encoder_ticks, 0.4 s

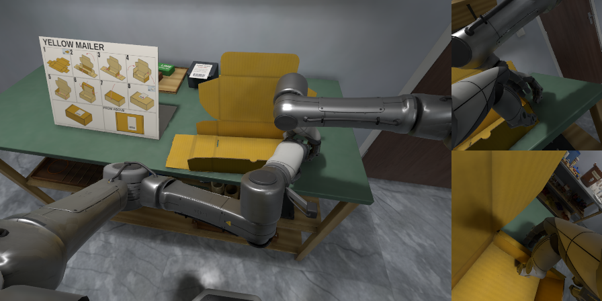R joints 74 43 -82 108 76 -102 165, 604 -153 31, -5 22 -97, 6 -97 -23, 49, tips 13 18 134, 25 84 135, 7 83 135, -12 84 131. L joints 47 17 -80 123 -16 -86 87, 495 -142 95, 39 -33 -86, -84 25 -48, 48, tips 13 -18 134, 25 -83 135, 7 -83 135, -11 -84 131. Torso joints 627. Base. Camera 132 9 562, 64 8 -76, 12 -99 0
2895,2540,1116,3274,2909,887,3929,49,13,18,134,25,84,135,7,83,135,-12,84,131,2587,2245,1140,3443,1867,1066,3034,48,13,-18,134,25,-83,135,7,-83,135,-11,-84,131,627,0,0,2048

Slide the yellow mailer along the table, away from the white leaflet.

2895,2539,1117,3277,2911,886,3932,49,13,18,134,25,83,135,7,83,135,-12,84,131,2587,2246,1140,3444,1867,1066,3034,48,13,-18,134,25,-83,135,7,-83,135,-11,-84,131,627,0,0,2048
